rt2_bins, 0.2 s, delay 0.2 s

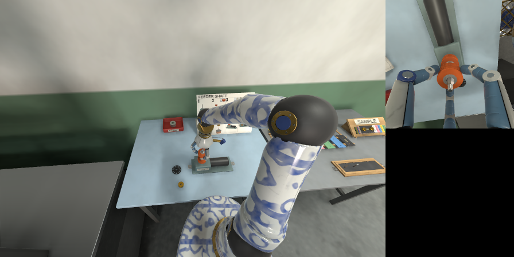R 426 104 148, 0 1 -100, -77 63 1, 47, tips 0 -31 146, 27 16 146, -27 16 146. Base. Camera 21 152 745, 70 1 -71, 1 -100 0

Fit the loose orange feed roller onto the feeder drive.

0 128 128 153 128 128 128 151 128 126 128 129 129 128 126 129 128 128 128 128
